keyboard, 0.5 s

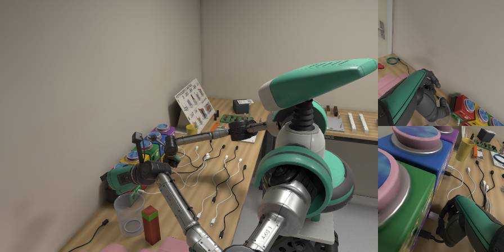R -160 869 1294, -39 92 -9, 39 25 88, 0, tips 16 38 106, 19 54 108, 6 45 62, -10 43 56, -22 42 51. L -246 537 794, -20 46 86, 93 -17 31, 15, tips 18 -26 107, 17 -68 107, 6 -43 74, -10 -40 67, -21 -39 60. Base. Camera 895, -2 43 90, 100 4 0

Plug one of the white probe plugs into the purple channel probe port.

R> a5 r1 w2
